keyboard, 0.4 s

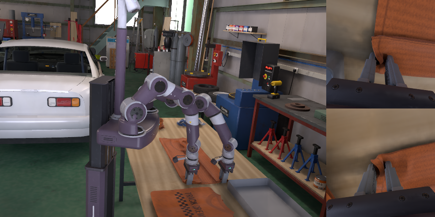R 197 819 1495, -2 99 13, -23 -14 96, 23. L 396 819 1539, -3 99 13, -23 -13 96, 23. Base. Camera 1654, 2 27 96, 100 -7 0

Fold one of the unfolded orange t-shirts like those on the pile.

R> a1 r1 w2 i3 j1 x7 L> a1 w3 i3 j1 x8
